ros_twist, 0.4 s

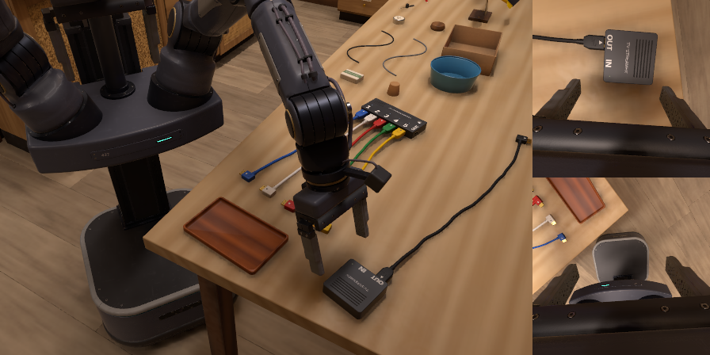R 444 -34 321, 0 0 -100, 0 -100 0, 110. L 703 214 64, 29 10 -95, 31 -95 0, 100. Camera 1076 -88 616, -68 32 -66, 43 90 -1

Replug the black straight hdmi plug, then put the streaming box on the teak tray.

right_twist: {linear: {x: 0.000, y: 0.000, z: 0.000}, angular: {x: 0.00, y: 0.00, z: 0.00}}
right_gripper: {position: 0.110}
left_twist: {linear: {x: 0.011, y: -0.014, z: -0.031}, angular: {x: 0.00, y: 0.00, z: 0.02}}
left_gripper: {position: 0.089}
